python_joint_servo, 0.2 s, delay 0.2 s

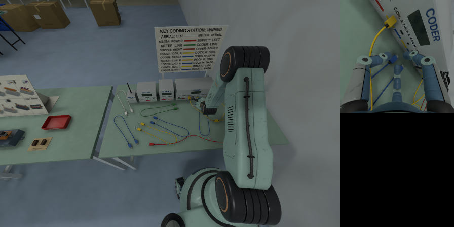R joints 14 49 118 -3 -40 62, 566 -145 58, 73 -16 -67, 14 -92 37, 30, tips 0 -23 146, 20 12 147, -20 12 146. Torso joints 307. Base. Head -11 56. Camera 39 196 767, 54 -11 -83, -19 -98 0
arm.servo_j([0.250, 0.856, 2.057, -0.057, -0.705, 1.085])
arm.gripper.move(0.030)
arm.move_thumb(0.000, -0.023, 0.146)
arm.move_index(0.020, 0.012, 0.147)
arm.move_middle(-0.020, 0.012, 0.146)
torso.move(0.307)
base.move(0.000, 0.000, 0.000)
head.move(-0.196, 0.983)

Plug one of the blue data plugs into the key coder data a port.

arm.servo_j([0.285, 0.908, 1.997, -0.120, -0.698, 1.114])
arm.move_middle(-0.020, 0.011, 0.146)
